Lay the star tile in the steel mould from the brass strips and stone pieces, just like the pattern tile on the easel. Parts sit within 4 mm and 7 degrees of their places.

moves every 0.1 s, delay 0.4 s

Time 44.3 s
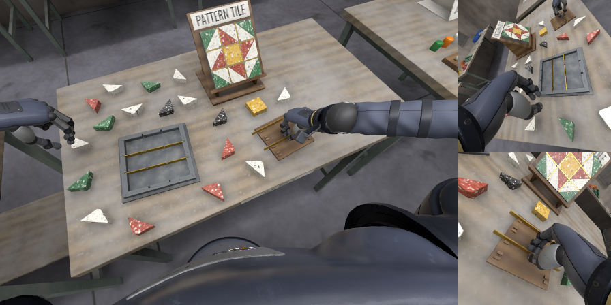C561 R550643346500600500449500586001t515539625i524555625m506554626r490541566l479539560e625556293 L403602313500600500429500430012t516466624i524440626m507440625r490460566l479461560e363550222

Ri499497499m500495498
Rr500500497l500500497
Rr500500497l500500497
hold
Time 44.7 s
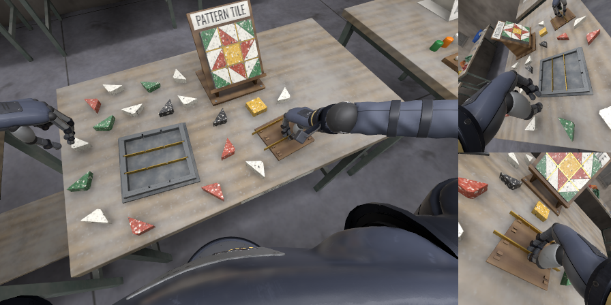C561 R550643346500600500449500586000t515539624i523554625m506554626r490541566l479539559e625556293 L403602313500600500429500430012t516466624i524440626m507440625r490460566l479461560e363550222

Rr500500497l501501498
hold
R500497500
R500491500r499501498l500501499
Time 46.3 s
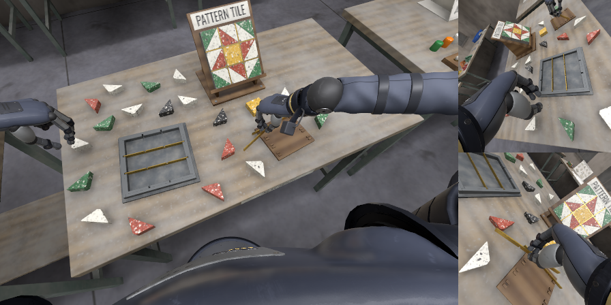C561 R523627341500600500420500559000t516540625i523554626m507553626r490541558l479541553e614553308 L403602313500600500429500430012t516466624i524440626m507440625r490460566l479461560e363550222

R448501491500484500500e453497528
R448502491500484500500
R448503491500484500500
R448504490500483501500
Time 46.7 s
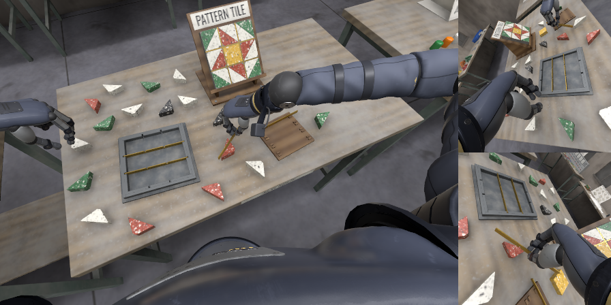C561 R499626336500600500407500537000t516540625i523554626m507553626r490541558l479541553e596554322 L403602313500600500429500430012t516466624i524440626m507440625r490460566l479461560e363550222

R448506490500483501500
R450510491500484501500
R456513492500484501500
R464516494500483500500
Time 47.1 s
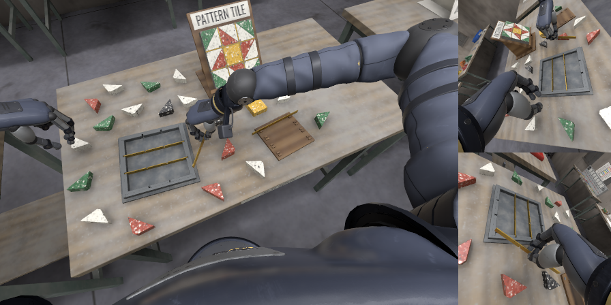C561 R479627333501600500401501516000t516540625i523554626m507553626r490541558l479541553e579554330 L403602313500600500429500430012t516466624i524440626m507440625r490460566l479461560e363550222

R476516496500484500500
R488513497501486501500
R496508499501490501500
hold
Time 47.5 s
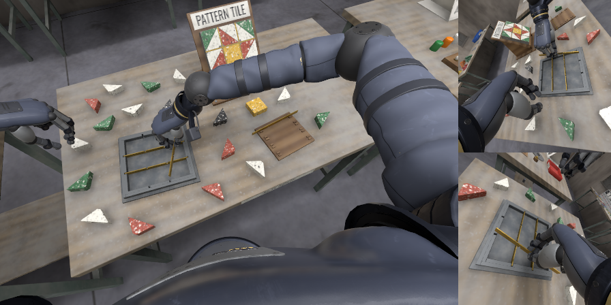C561 R458631329500600500400500490000t516540625i523554626m507553626r490541558l479541553e557559333 L403602313500600500429500430012t516466624i524440626m507440625r490460566l479461560e364550222

Re498497501
hold
hold
hold
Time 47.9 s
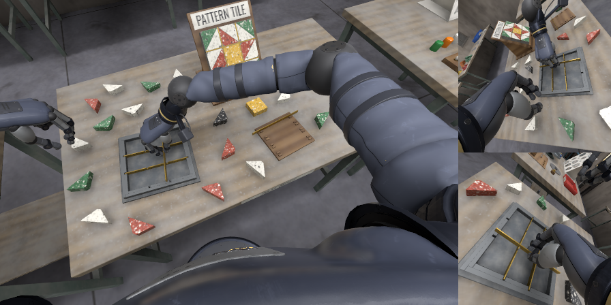C561 R450637327500600500405500470000t516540625i523554626m507553626r490541558l479541553e548566331 L403602313500600500429500430012t516466624i524440626m507440625r490460566l479461560e363550222

R501504501499497504500
R502509502498494507500
R502507501498496505500
hold
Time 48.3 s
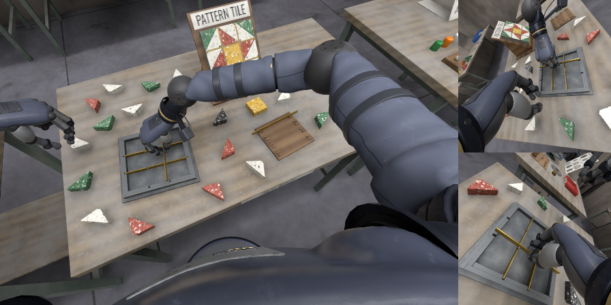C561 R450637327500600500405500470000t516540625i523554626m507553626r490541558l479541553e548565331 L403602313500600500429500430012t516466624i524440626m507440625r490460566l479461560e363550222

R500500500
hold
R500500500
R500500500500500501500
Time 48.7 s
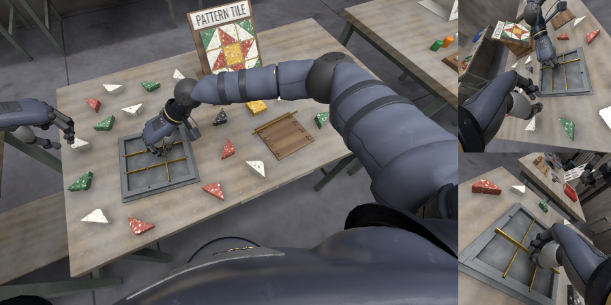C561 R450639327493600497407493464000t516540625i523554626m507553626r490541558l479541553e550570330 L403602313500600500429500430012t516466624i524440626m507440625r490460566l479461560e363550222

R500501500
R501502500500500501500
R500502500t500507498r500501499l500500499
R500502500
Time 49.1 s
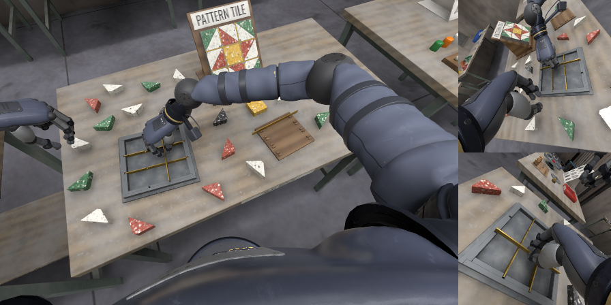C561 R451639328493600498407493464000t516540625i523554626m507553626r490541558l479541553e550570330 L403602313500600500429500430012t516466624i524440626m507440625r490460566l479461560e363550222

R500503500
R500504500
R500504500
hold
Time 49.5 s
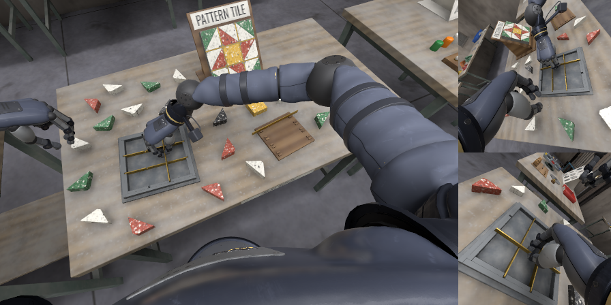C561 R450640328492600497407492464000t515539625i523554626m507553626r490542558l478541552e551572329 L403602313500600500429500430012t516466624i524440626m507440625r490460566l479461560e363550222

hold
hold
R501501499
R501503499
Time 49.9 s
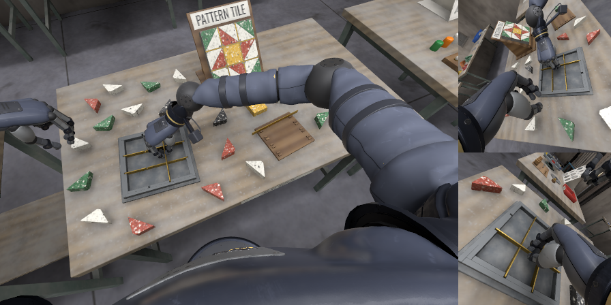C561 R450642328492600497407492464000t515539625i523554626m507553626r490542557l478541552e550572329 L403602313500600500429500430012t516466624i524440626m507440625r490460566l479461560e363550222

hold
R500502500t500506498i500498499m499497498
Rt500502500i500499500m500499500
Rt500499500i500501500m500501500
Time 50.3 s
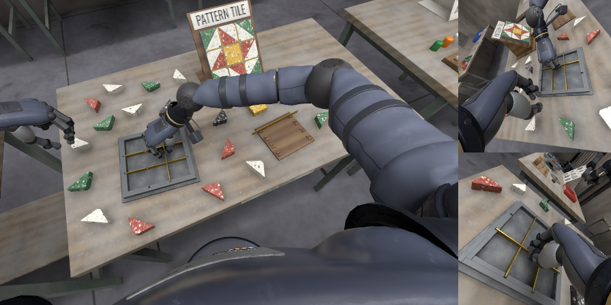C561 R451642328492600497407492464000t515539625i523554626m507553626r490542557l478541552e551573329 L403602313500600500429500430012t516466624i524440626m507440625r490460566l479461560e363550222

Rt500498500i500502500m500502500
Rt500497500i500504500m500504500
Rt500496500i500505500m500505500
Rt500494500m500505500r500499504l501498502
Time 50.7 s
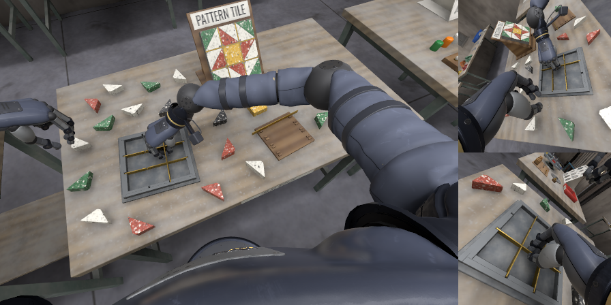C561 R450643328492600497407492464000t515539625i524554626m506553626r490542557l478541552e550573329 L403602313500600500429500430012t516466624i524440626m507440625r490460566l479461560e363550222

Rl500498505
Rl500499505
Rt500497500r500500502l500500503
Rr500500502l501500502
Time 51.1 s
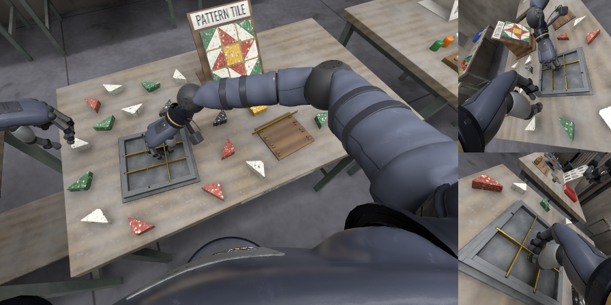C561 R451643328492600497407492464006t515537625i524558626m507557626r490542557l478541552e550573329 L403602313500600500429500430012t516466624i524440626m507440625r490460566l479461560e363550222

Rr500500502
Rt499499500r500500502l500500502
Rr500500502
Rt499500500i500499500
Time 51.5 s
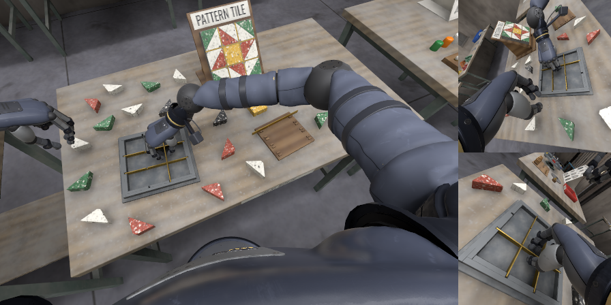C561 R451643328492600497407492464013t515532624i524560626m507560626r490541562l478539557e550573329 L403602313500600500429500430012t516466624i524440626m507440625r490460566l479461560e363550222

R500499500t500501500r500499501
R500492500r500499501
R501483500i500501500
R507479502500505500500m500500499r500500501
R516480506500511499500e521476507
R531481511500516499500e534471506
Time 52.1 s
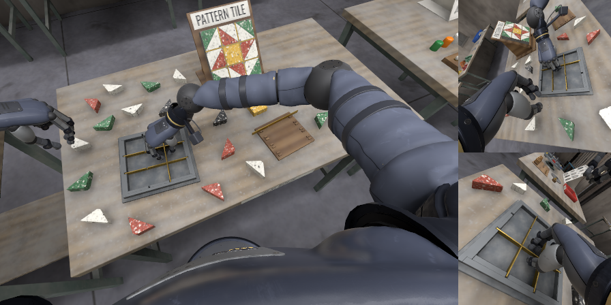C561 R451642328492600498407492464012t515532624i524559626m507560626r490540565l478539559e551572329 L403602313500600500429500430012t516466624i524440626m507440625r490460566l479461560e363550222

R543482515500518499500e545473502
R550487517500519499500e549478497
R552492517500520499500e549485492
R552495517499520499500e548488488
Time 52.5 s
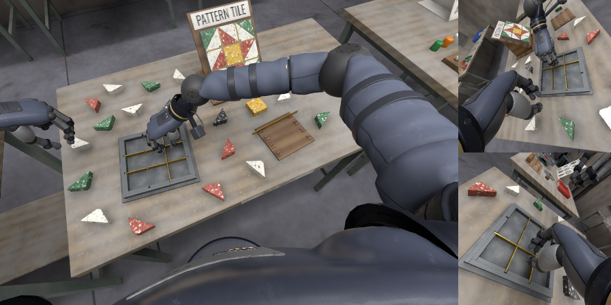C561 R458633330493600499403493479013t515533624i524561626m507560625r490540566l478539559e560563332 L403602313500600500429500430012t516466624i524440626m507440625r490460566l479461560e364550222

R551497518499519499500
R551498518499519498500
R551499518499519498500
R552501518500519498500
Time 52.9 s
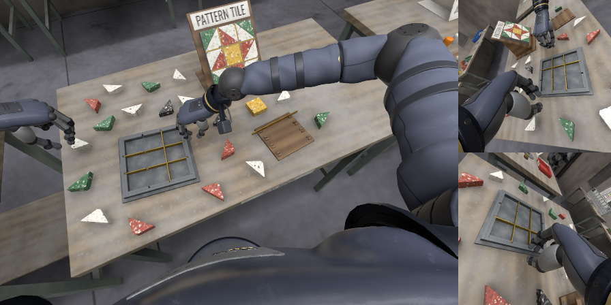C561 R477629337494600501400494505013t515533624i524561626m507560625r490540566l478539559e576557330 L403602313500600500429500430012t516466624i524440626m507440625r490460566l479461560e363550222

R552503518500519498500
R551504518499519499500
R551505518499520499500e528496476
R551507518499520499500
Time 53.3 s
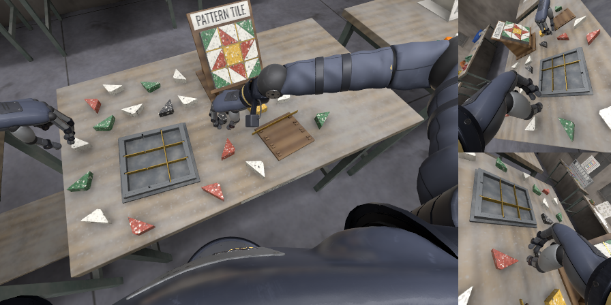C561 R500628346496600501406496533013t515533624i524561626m507560625r490540566l478539559e596555322 L403602313500600500429500430012t516466624i524440626m507440625r490460566l479461560e363550222

R549508518499519499500
R542512515499519499500
R532514512499519499500
R519512508500517499500
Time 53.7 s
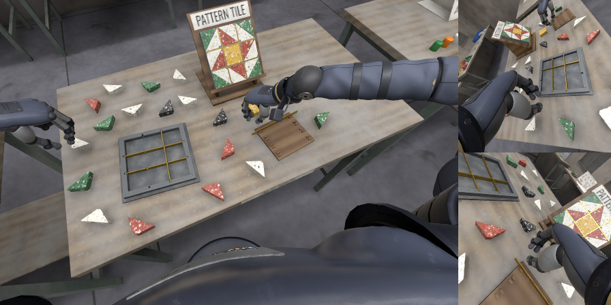C561 R525631355498600501422498563013t515533624i524561626m507560625r490540566l478539559e614554308 L403602313500600500429500430012t516466624i524440626m507440625r490460566l479461560e363550222

R509509504500514499500
R503505501500508499500
hold
hold
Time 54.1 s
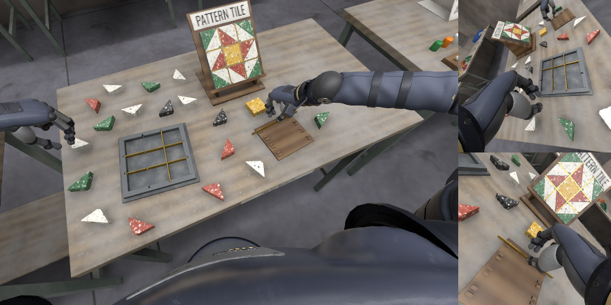C561 R539636360499600500440499580013t515533624i524561626m507560625r490540566l478539559e618555303 L403602313500600500429500430012t516466624i524440626m507440625r490460566l479461560e363550222

R499504501
R499509501
R499512501
R499511500
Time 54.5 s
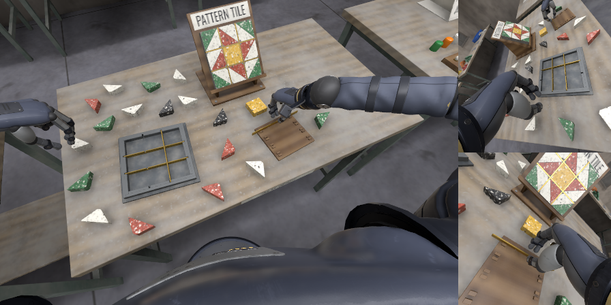C561 R541637360500600500449500586013t515533624i524561626m507560625r490540566l478539559e618557303 L403602313500600500429500430012t516466624i524440626m507440625r490460566l479461560e363550222

R500508500
R501505500
hold
R500501500
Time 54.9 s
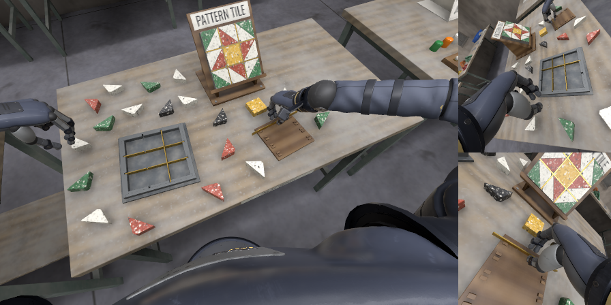C561 R540641361500600500448500586013t515533624i524561626m507560625r490540566l478539559e617559303 L403602313500600500429500430012t516466624i524440626m507440625r490460566l479461560e363550222

Rt500504500i500495500m500496500
Rt500505500i500494500
Rt500505500i500494500m500495500
Rt500505500i500493499m500495500
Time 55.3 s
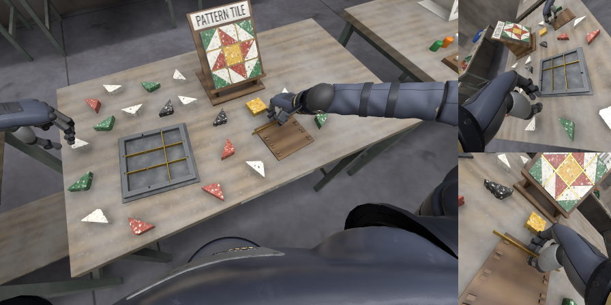C561 R541643361500600500448500586013t515533624i524561626m507560625r490540566l478539559e617560304 L403602313500600500429500430012t516466624i524440626m507440625r490460566l479461560e363550222

Rt500505500m500495500
Rt500501499i500498499m499500500
Rt501506498i499498499m499499499r500500499l501500499
Rt501508497i499497499r500500497l501501497
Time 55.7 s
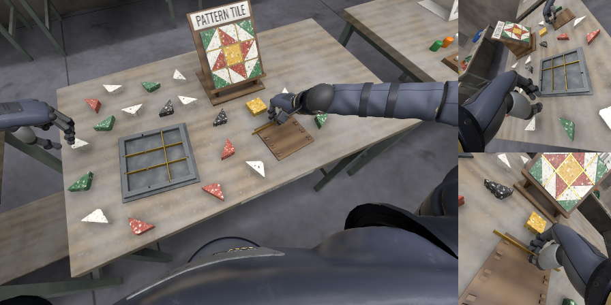C561 R541643361500600500448500586002t515537624i524555626m507556625r490540566l478539559e617560304 L403602313500600500429500430012t516466624i524440626m507440625r490460566l479461560e363550222

Ri499496499m500497499
Rr500500497l501500497
Ri499495498r500500497l500500498
Rm500497498l500500498
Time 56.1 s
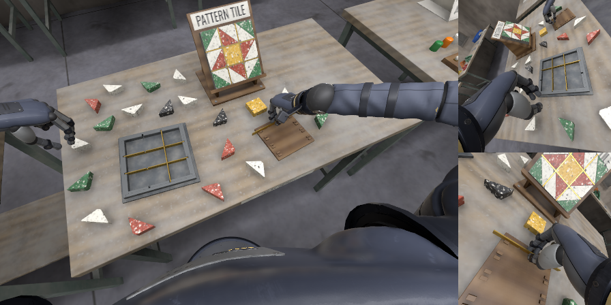C561 R541643361500600500448500586000t515538624i524553626m506554625r490540566l479539559e617560304 L403602313500600500429500430012t516466624i524440626m507440625r490460566l479461560e363550222

Rr500500497l500500498
R500498500
R500493499m500498499r500501498l500501498
R499487499500499500500
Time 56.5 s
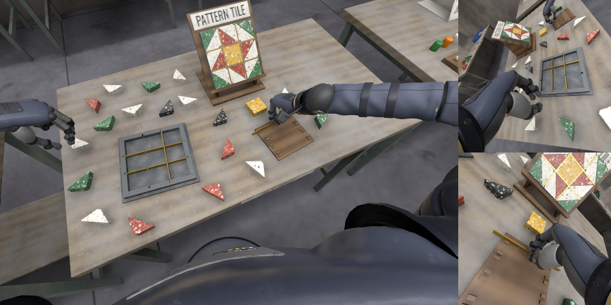C561 R541643361500600500448500586000t515539624i524553626m506553625r490540561l479540555e617560304 L403602313500600500429500430012t516466624i524440626m507440625r490460566l479461560e363550222

R495482498500495500500
R489478496500491500500r500501499e499487504
R476476491500488500500
R463476487499486500500
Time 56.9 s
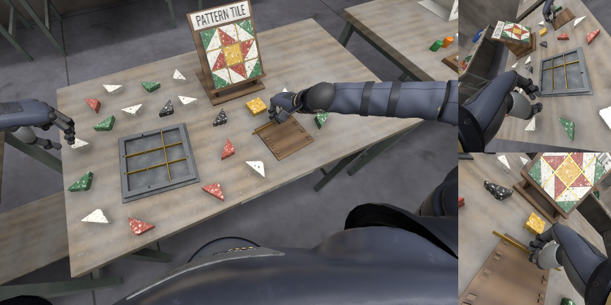C561 R540641361500600500448500585000t515539624i524552625m506554625r490541559l478541552e617559303 L403602313500600500429500430012t516466624i524440626m507440625r490460566l479461560e363550222

R455481484499484500500
R452486484500484500500
R452490483500485500500
R451493483500485500500e470500525
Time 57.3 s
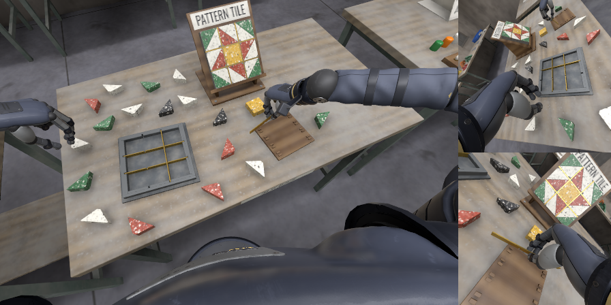C561 R530630357500600500434500575000t515539624i524552625m506554625r490542558l478541552e615554307 L403602313500600500429500430012t516466624i524440626m507440625r490460566l479461560e363550222

R451496483500485500500e467500525
R451497483500485500500e463501524
R450498482500485500500e463501522
R450499482500485501500e460502520
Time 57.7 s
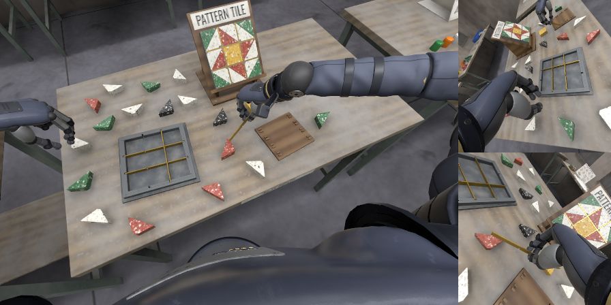C561 R509626349500600500418500557000t515539624i524552625m506554625r490542558l478541552e604555317 L403602313500600500429500430012t516466624i524440626m507440625r490460566l479461560e363550222

R451500483500486501500e458501518
R451500483500486500500
R451501482500485500500
R451503482500485501500
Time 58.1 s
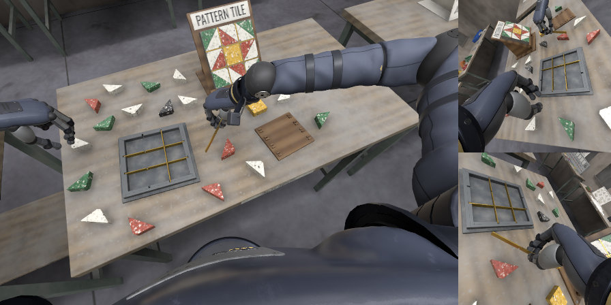C561 R490625343500600500408500540000t515539624i524552625m506554625r490542558l478541552e592555324 L403602313500600500429500430012t516466624i524440626m507440625r490460566l479461560e363550222

R451505482500485501500
R451505483500485500500
R452508483500485500500e450505500
R455512484500485501500
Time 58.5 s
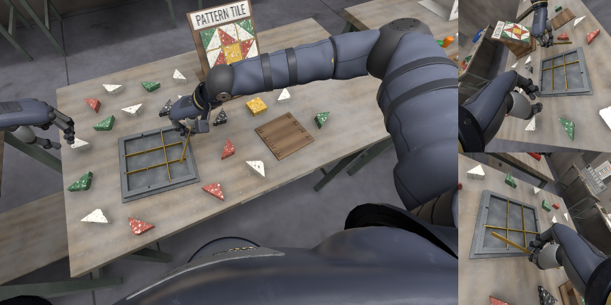C561 R469626335501600500402501518000t515539624i524552625m506554625r490542558l478541552e572556331 L403602313500600500429500430012t516466624i524440626m507440625r490460566l479461560e363550222

R462515486500485501500
R471517489500485501500
R483515494501486501500
R493511498501489501500
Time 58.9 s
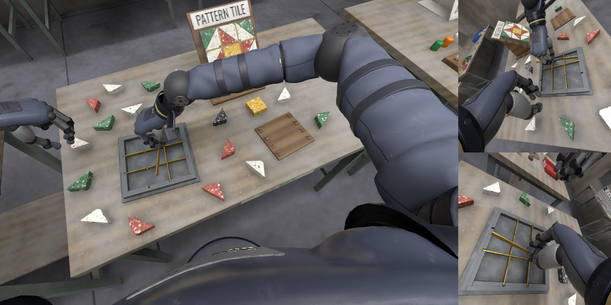C561 R445630326501600500400501492000t515539624i524552625m506554625r490542558l478541552e545560332 L403601313500600500429500430012t516466624i524440626m507440625r490460566l479461560e363550222

R498506499500493501500
hold
R500500500500500500500
hold
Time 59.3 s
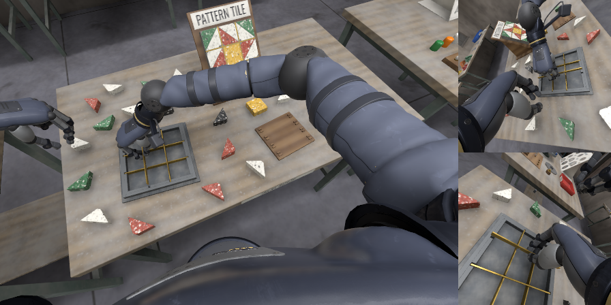C561 R436635323500600500404500474000t515539624i524552625m506554625r490542558l478541552e536566329 L403601313500600500429500430012t516466624i524440626m507440625r490460566l479461560e364550222

R501500500500501500500
R501504501500504503500t502508498
R502508501499507505500
R502506500
hold
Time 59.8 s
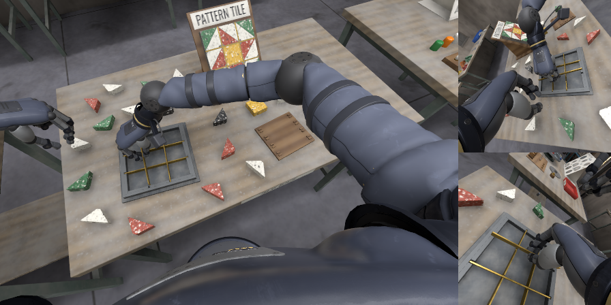C561 R436637323500600500405500470000t515539624i524552625m506554625r490542558l478541552e535568328 L403601313500600500429500430012t516466624i524440626m507440625r490460566l479461560e363550222

hold
hold
R500500500501500500500
R500501500
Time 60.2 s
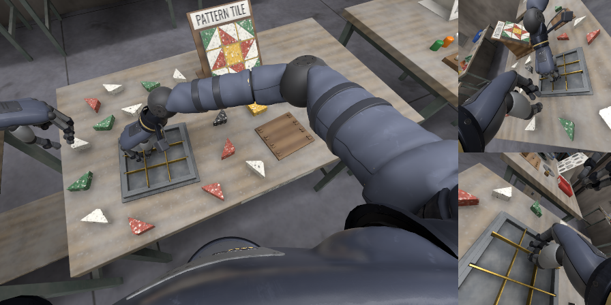C561 R436639323495600499403495476000t516539624i524552625m506554625r490542558l478541552e537570328 L403601313500600500429500430012t516466624i524440626m507440625r490460566l479461560e363550222

R500501500
R500502500
R500503500
R500504500
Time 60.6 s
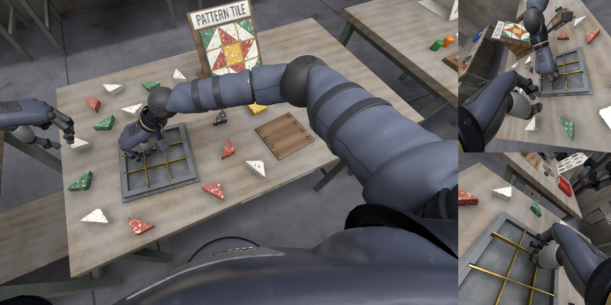C561 R436639323495600500403495476000t516539624i524552625m506554625r490542558l478541552e537570328 L403601313500600500429500430012t516466624i524440626m507440625r490460566l479461560e363550222

R501504500
R501504500
hold
hold
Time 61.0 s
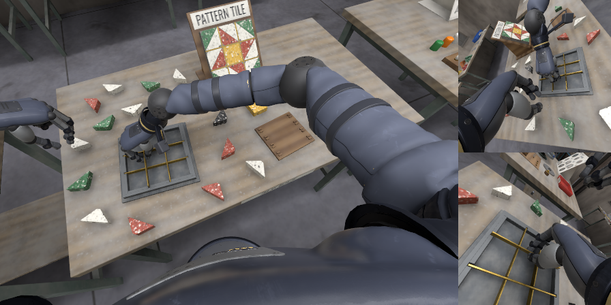C561 R436640323495600500403495476000t516539624i524552625m506554625r490542558l478541552e537571327 L403601313500600500429500430012t516466624i524440626m507440625r490460566l479461560e363550222

hold
R500501500
R500503500
hold
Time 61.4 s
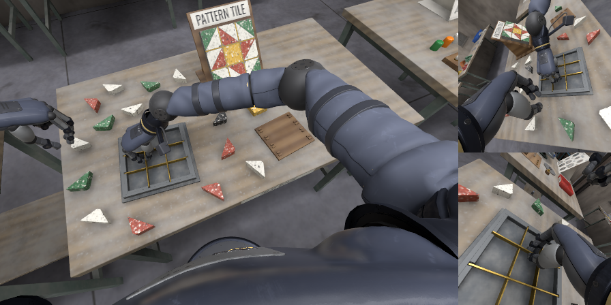C561 R436642323495600499403495476000t516539624i524553625m506554625r490542558l478541552e537572327 L403601313500600500429500430012t516466624i524440626m507440625r490460566l479461560e363550222

R500501500t501505498i499497499
Rt500502500i500499500m500499500
Rt500499500i500501500m500501500
Rt500498500i500502500m500502500
Rt500497500i500503500m500504500
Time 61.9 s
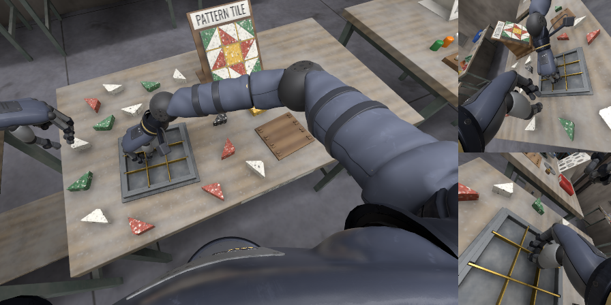C561 R436643323495600500403495476000t516539624i524553625m506554625r490542558l478541552e537572327 L403601313500600500429500430012t516466624i524440626m507440625r490460566l479461560e363550222

Rt500496500i500505500m500505500
Ri500505500m500503500r500500502l500500502
Rl500499503
Ri499502500r500499506
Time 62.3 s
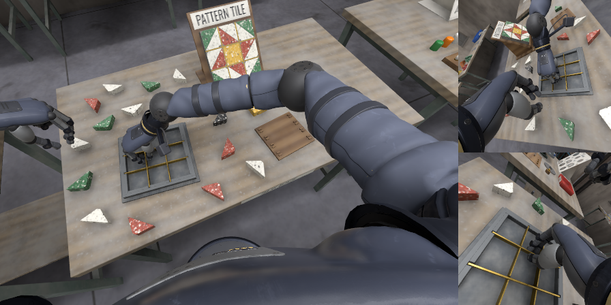C561 R436643323495600500403495476003t515537625i524554626m507556625r490542558l478541552e537572327 L403601313500600500429500430012t516466624i524440626m507440625r490460566l479461560e363550222

Rl501498503
Rr500499505l501498503
hold
Rl500500502
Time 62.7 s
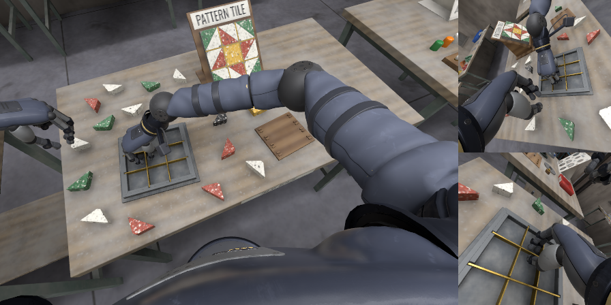C561 R436643323495600500403495476011t515534625i524559626m507560625r490542559l478540554e537572327 L403601313500600500429500430012t516466624i524440626m507440625r490460566l479461560e363550222

hold
hold
R500494500l500501501e500492502
R500486500t500497500i500503500m500504500
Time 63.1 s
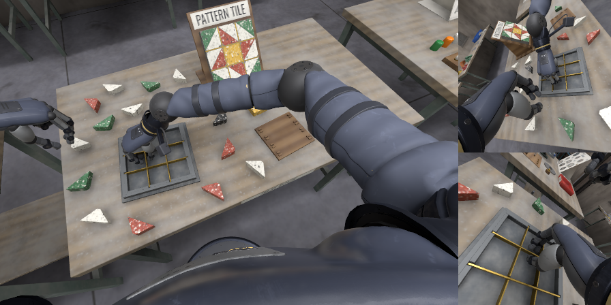C561 R436643323495600500403495476011t515534625i523560626m507560625r490540566l479538559e537572327 L403601313500600500429500430012t516466624i524440626m507440625r490460566l479461560e363550222

R501479500t500491500i500509500m500510500
R501476500
R500478500
R500484499
R500491500
